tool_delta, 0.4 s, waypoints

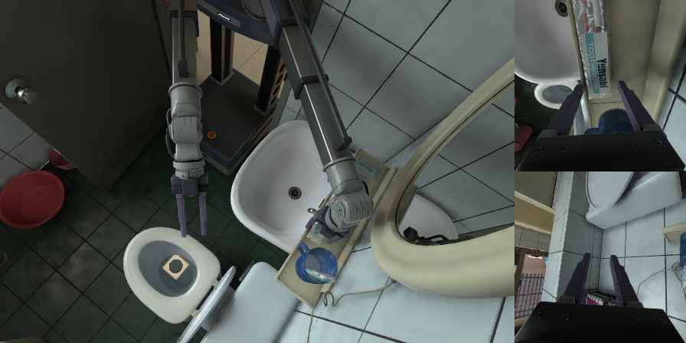R -67 716 127, 9 54 -83, 99 0 11, 35. L 284 825 148, -1 100 -6, 82 -3 -57, 63. Camera 1798, 11 92 37, 99 -12 0

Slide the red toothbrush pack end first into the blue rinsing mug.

R500500500500500500500 L500500500500500500467
